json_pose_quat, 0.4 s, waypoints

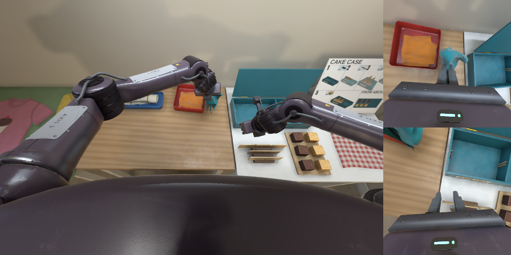R 433 -253 161, 37 0 -93, 23 -97 9, 30. L 615 -90 175, 47 -19 -86, -10 -98 16, 3. Base. Head 0 62. Camera 121 -2 755, 47 0 -88, 0 -100 0
{"right": {"position": [0.433, -0.253, 0.161], "rotation": [0.024, 0.974, 0.125, 0.187], "gripper": 0.030}, "left": {"position": [0.615, -0.090, 0.175], "rotation": [0.090, 0.964, -0.031, 0.247], "gripper": 0.003}, "base": [0.000, 0.000, 0.000], "head": [0.000, 1.082]}

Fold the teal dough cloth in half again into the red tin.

{"right": {"position": [0.433, -0.254, 0.160]}, "left": {"position": [0.685, -0.117, 0.162], "rotation": [0.112, 0.957, -0.056, 0.262], "gripper": 0.001}, "head": [-0.001, 1.081]}
